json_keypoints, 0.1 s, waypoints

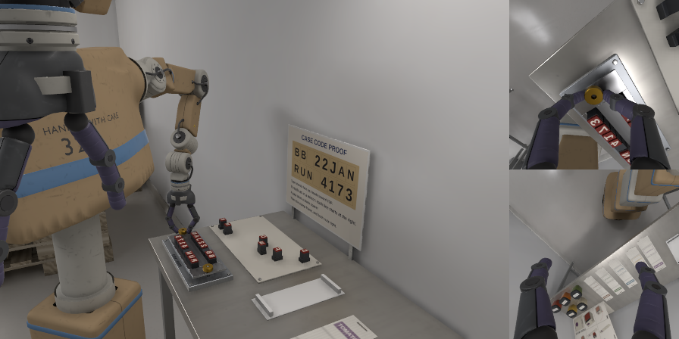R 338 -371 481, 0 0 -100, 0 100 0, 126, tips 0 -74 146, 0 74 147. L 29 436 47, 0 0 -100, 99 17 0, 24, tips 0 20 145, 0 -20 146. Base. Camera 580 -618 630, -26 92 -30, 96 28 0
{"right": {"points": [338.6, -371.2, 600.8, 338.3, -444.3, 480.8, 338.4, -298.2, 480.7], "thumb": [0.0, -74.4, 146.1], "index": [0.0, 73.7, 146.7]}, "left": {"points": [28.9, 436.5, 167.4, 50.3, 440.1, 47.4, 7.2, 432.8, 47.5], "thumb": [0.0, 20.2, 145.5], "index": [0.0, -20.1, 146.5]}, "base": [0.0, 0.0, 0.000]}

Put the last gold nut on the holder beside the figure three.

{"right": {"points": [338.6, -371.1, 600.7, 338.4, -444.1, 480.7, 338.5, -298.0, 480.8], "index": [0.0, 73.6, 146.8]}, "left": {"points": [29.8, 436.3, 166.9, 39.5, 426.1, 46.9, 19.0, 445.2, 46.9], "thumb": [0.0, 10.9, 142.5], "index": [0.0, -6.1, 142.1]}, "base": [0.4, -0.2, -0.001]}
